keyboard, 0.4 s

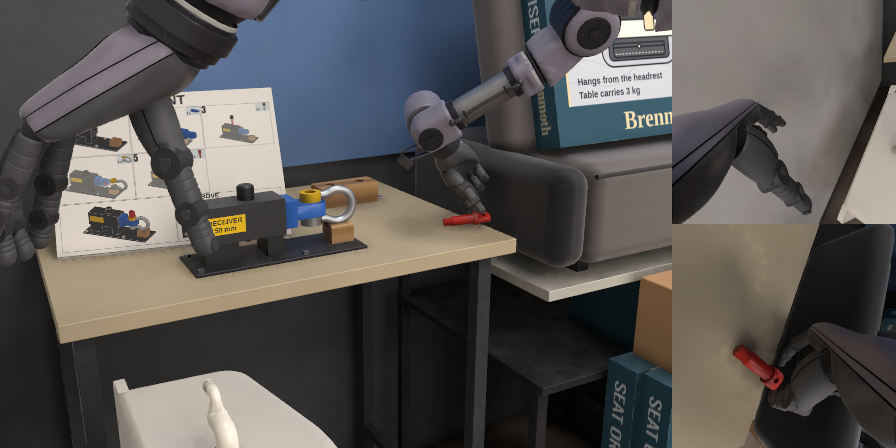R 271 390 1376, 56 75 -36, 14 34 93, 22, tips 15 21 124, 23 72 126, 5 43 74, -11 40 66, -27 37 60. L -148 143 456, 0 100 0, 100 0 -9, 96, tips 15 12 123, 26 -105 124, 5 -106 125, -16 -106 122, -40 -102 103. Base. Camera 421, -1 29 96, 100 2 0

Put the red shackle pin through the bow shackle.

R> d5 f9 s5 x9 thumb 0 5 0 index -1 -8 0
